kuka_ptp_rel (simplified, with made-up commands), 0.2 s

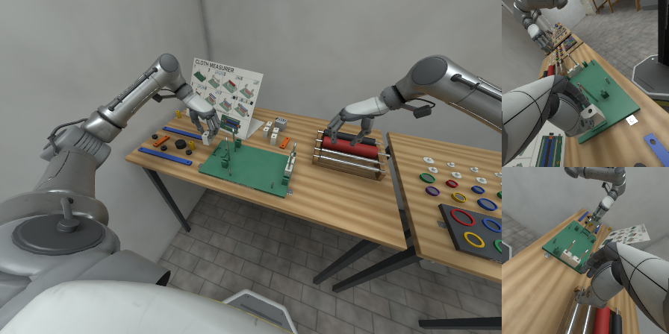R joints 76 51 -56 96 108 -70 -33, 656 -98 183, 0 0 -100, 0 100 0, 40, tips 14 23 135, 25 79 136, 6 79 135, -11 79 131. L joints 41 65 -17 93 108 -94 -58, 599 394 126, 1 -1 -100, -1 100 -1, 18, tips 16 -35 134, 25 -69 135, 6 -69 135, -11 -68 131. Torso joints 692. Base. Camera 131 29 540, 64 24 -73, 35 -94 0

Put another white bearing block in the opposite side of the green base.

R: PTP_REL {A1 0.01, A2 0.02, A3 0.00, A4 0.06, A5 -0.01, A6 0.01, A7 0.04}
R: GRIP(40.1)
L: PTP_REL {A1 3.78, A2 -1.04, A3 -0.42, A4 2.91, A5 1.34, A6 -1.17, A7 4.95}
L: GRIP(2.9)
